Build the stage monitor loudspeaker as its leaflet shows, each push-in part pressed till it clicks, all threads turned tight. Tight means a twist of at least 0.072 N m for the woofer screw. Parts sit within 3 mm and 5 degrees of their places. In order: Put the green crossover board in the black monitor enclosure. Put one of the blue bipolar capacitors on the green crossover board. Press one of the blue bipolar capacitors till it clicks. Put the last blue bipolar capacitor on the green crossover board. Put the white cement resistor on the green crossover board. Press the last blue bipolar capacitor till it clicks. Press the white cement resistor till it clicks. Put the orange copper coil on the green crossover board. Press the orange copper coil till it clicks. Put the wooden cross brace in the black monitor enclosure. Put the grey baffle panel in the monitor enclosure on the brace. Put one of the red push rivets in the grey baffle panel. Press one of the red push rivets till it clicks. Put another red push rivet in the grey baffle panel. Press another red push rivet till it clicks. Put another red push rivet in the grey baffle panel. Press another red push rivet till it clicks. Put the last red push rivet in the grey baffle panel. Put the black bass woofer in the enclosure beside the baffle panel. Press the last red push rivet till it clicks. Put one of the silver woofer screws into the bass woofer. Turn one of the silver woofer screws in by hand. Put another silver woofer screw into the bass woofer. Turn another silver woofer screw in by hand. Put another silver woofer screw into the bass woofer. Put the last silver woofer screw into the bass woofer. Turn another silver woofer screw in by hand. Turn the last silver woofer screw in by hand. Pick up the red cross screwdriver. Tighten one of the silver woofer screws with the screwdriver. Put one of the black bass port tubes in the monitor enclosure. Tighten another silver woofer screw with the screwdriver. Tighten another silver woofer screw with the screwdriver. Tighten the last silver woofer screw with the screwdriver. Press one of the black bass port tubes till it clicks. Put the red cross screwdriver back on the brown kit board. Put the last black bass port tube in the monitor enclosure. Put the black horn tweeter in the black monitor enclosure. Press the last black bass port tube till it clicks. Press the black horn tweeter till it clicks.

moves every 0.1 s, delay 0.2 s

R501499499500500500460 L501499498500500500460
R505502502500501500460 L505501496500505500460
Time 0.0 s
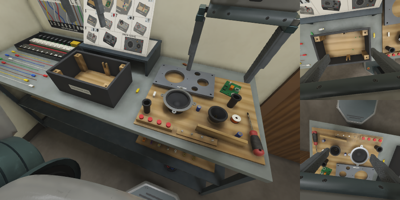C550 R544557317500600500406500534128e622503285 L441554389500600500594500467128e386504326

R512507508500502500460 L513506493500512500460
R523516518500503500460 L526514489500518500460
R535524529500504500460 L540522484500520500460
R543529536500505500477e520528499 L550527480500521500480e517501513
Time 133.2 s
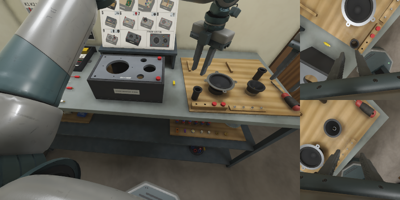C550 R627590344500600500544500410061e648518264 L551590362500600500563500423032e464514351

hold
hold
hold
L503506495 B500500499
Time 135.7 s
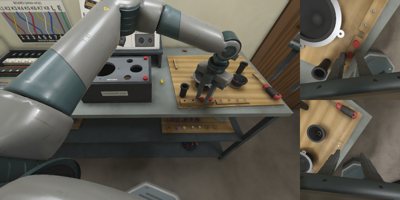C550 R627591344500600500544500410061e649518261 L562624352500600500563500423032e480532353

L498499499500500500468
hold
hold
hold
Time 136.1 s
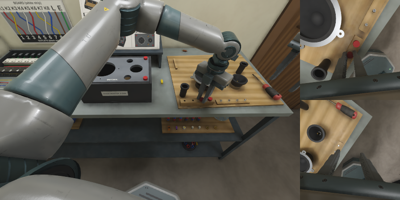C550 R627591344500600500544500410061e649518261 L562624352500600500564500423018e480532353

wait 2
L499488500
L499475500
L499456500e497476495
L497443499e494469493
L490436500e486466494
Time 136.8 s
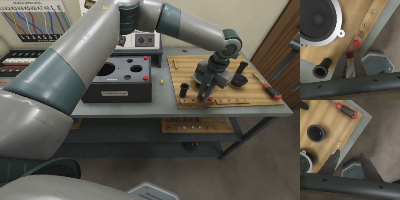C550 R627591344500600500544500410061e649518261 L562621352500600500564500423018e480531353

L478439500500499500500e477467496
L460454502e461473501
L444470503500498500500e447481505
L434484504e438490507
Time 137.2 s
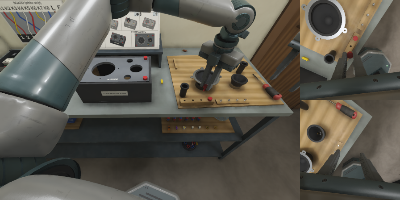C550 R627590344500600500544500410061e649518261 L559601352500600500564500423018e475518351

L431490504499498500500e435494505
L430493504e435496502
L430494504499498501500
L430494504
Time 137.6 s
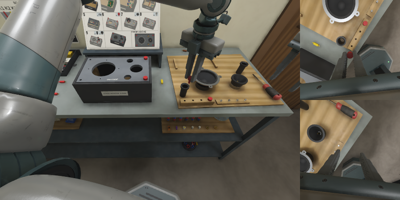C550 R627590344500600500544500410061e649518261 L539592353501600500565500424018e454512352

L430495504500498501500
L430495504
L430494504500498501500e435505486
L430494503e436507482
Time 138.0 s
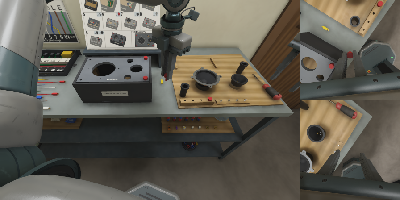C550 R627590344500600500544500410061e649518261 L515590355501600500567499425018e430512351

L430494503e437509479
L431494503500499501500e438513476
L431494504500498501500e440515474
L431494504e442517471
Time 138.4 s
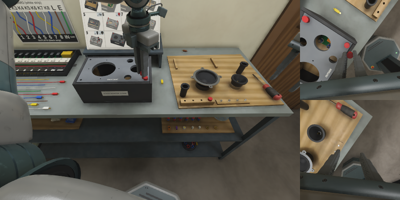C550 R627590344500600500544500410061e649518261 L490589356501600500568500427018e406514345

L431494504500498501500e445519469
L431494504e448522467
L431494504500498501500e451523465
L431494504
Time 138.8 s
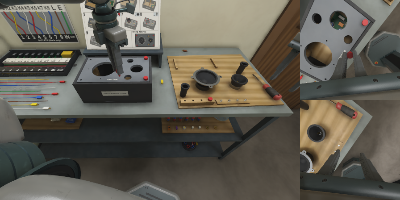C550 R627590344500600500544500410061e649518261 L466587358501600500569499428018e384520334

L432494504500498501500
L433497503
L438503503500498501500
L456513502
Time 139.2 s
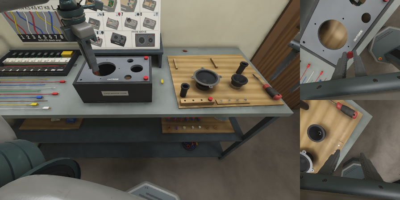C550 R627590344500600500544500410061e650518261 L442585359501600500571499429018e367530321

L477520501500499501500
L493516501
L500508500
hold
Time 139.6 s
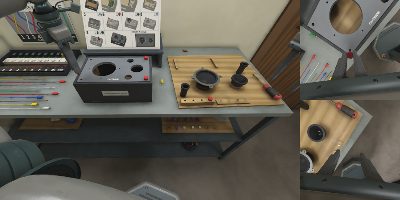C550 R627590344500600500544500410061e650518262 L425589360501600500572499431018e358539311

hold
hold
hold
hold
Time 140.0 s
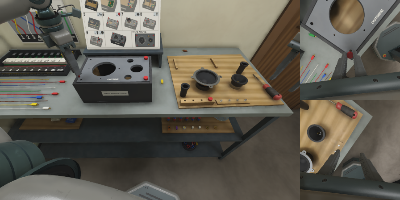C550 R627590344500600500544500410061e650518261 L425591360500600500572500431018e357540311

L501499499
L502499499
hold
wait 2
L501504498
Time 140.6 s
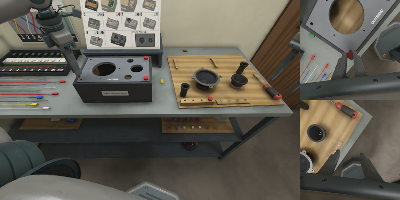C550 R627590344500600500544500410061e650518262 L425591361500600500572500431018e358539311

L501508497
L501510497
L500509498
L500507499
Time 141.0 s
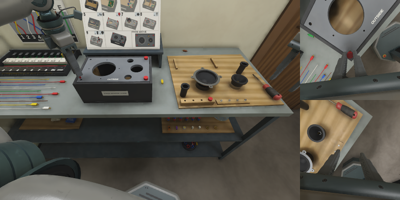C550 R627590344500600500544500410061e650518261 L425593360500600500572500431018e358540311

L500506499
hold
hold
L500500499
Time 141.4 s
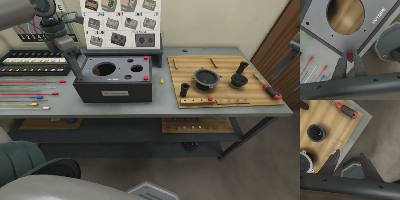C550 R627590344500600500544500410061e650518261 L425596360500600500572500431018e357541311

hold
hold
L500503499
L501506499
L501509498
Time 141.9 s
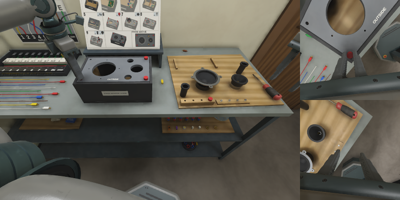C550 R627590344500600500544500410061e650518261 L425596360500600500572500431018e357541311

L501509499
L501507499
L501503499500500500510
L501502499500500500509
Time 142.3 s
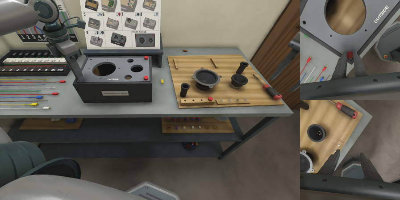C550 R627590344500600500544500410061e650518262 L425599360500600500572500431018e357542311

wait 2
L500499499
L500496499
L500492499e500495500
L500488499e500494500
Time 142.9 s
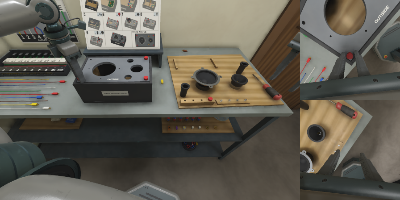C550 R627590344500600500544500410061e650518262 L425600360500600500572500431027e357542311

L500487499e501494501
L500491498e502496502
L501495499
hold
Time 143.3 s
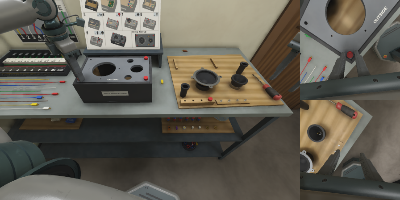C550 R627590344500600500544500410061e650518262 L425597360500600500572500431027e357541310

hold
hold
L500498499500500500479
hold
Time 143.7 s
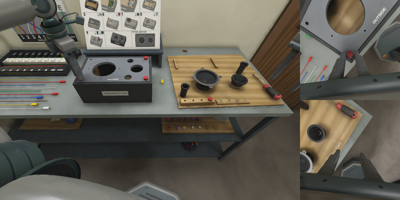C550 R627590344500600500544500410061e650518261 L425596360500600499572500431027e357540311

hold
hold
L500501499
L500504499
L500507498
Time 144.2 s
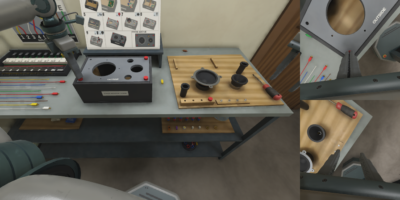C550 R627590344500600500544500410061e650518261 L425596360500600499572499431003e357540311

L501508498
L501510498
L500514498
L500516498
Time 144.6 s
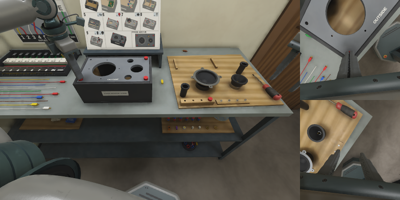C550 R627590344500600500544500410061e649518262 L425597360500600500572500431003e357541311

L500518498
L500519498
L500519498499500499500
hold
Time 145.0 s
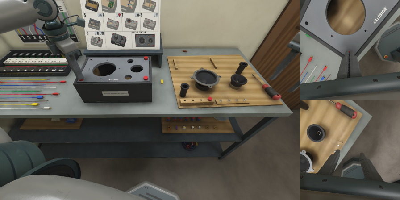C550 R627591344500600500544500410061e649519263 L425598361499600501572501431003e357541312

hold
R506499498 L500510498
R513499495 L501498498
R519499492 L504479498
R520498491 L510459498
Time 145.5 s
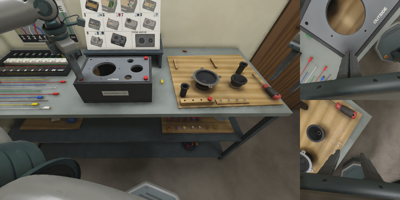C550 R629591344500600500544500410061e649519263 L425597361500600500572501431003e357541312

R515497491 L526454496e517471517
L543466495500500500529
L557486495
L563500496
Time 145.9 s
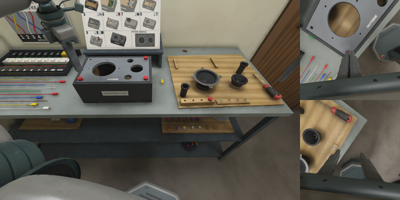C550 R635590341500600500544500410061e652520258 L431586360501600500572500431003e360537313

L564507495e542474536
L565508495
L565508494
L565509495
